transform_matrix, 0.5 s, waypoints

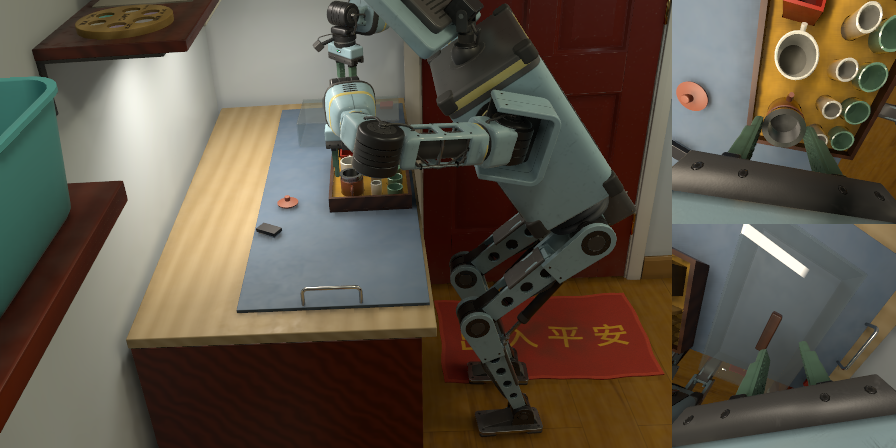R 450 -337 155, 0 0 -100, 63 -77 0, 42. L 437 112 94, 0 0 -100, -100 0 0, 57. Base. Camera 359 1755 931, 7 -85 -52, -100 -3 -7
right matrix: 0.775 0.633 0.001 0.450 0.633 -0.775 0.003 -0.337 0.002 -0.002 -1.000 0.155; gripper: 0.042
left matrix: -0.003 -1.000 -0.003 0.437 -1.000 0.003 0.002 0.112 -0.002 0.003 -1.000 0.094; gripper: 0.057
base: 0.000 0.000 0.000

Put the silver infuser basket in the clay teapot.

right matrix: 0.775 0.633 0.000 0.450 0.633 -0.775 0.003 -0.337 0.002 -0.002 -1.000 0.155
left matrix: -0.003 -1.000 -0.003 0.437 -1.000 0.003 0.003 0.112 -0.003 0.003 -1.000 0.083; gripper: 0.047
